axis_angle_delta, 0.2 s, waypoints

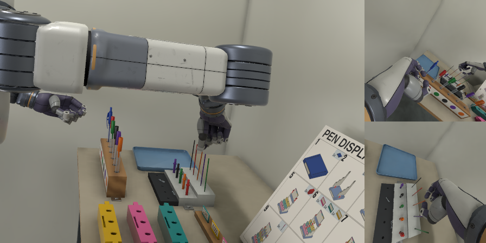R 668 -102 891, -4 3 -100, 91 41 -2, 2, tips 17 34 106, 18 59 108, 7 43 74, -10 40 66, -21 39 59. L 537 261 902, 14 -93 -34, -99 -14 0, 3, tips 18 -34 106, 18 -61 108, 6 -43 74, -10 -40 66, -21 -40 59. Camera -258 -826 1245, 73 64 -23, 68 -73 13

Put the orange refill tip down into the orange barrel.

right position: 0.0 -0.1 0.0; gripper: 0.0; thumb: 0.0 0.5 0.0; index: 0.0 -0.5 0.0; middle: 0.0 0.0 -0.1; ring: 0.0 0.0 -0.1; little: 0.1 0.0 -0.1
left position: 0.1 0.0 0.0; rotation: 0.14 -0.25 0.96 0.2; gripper: 0.4; thumb: 0.0 0.0 0.0; index: -0.1 0.0 0.0; middle: 0.1 0.0 -0.1; ring: 0.0 0.0 0.0; little: -0.1 0.0 0.0
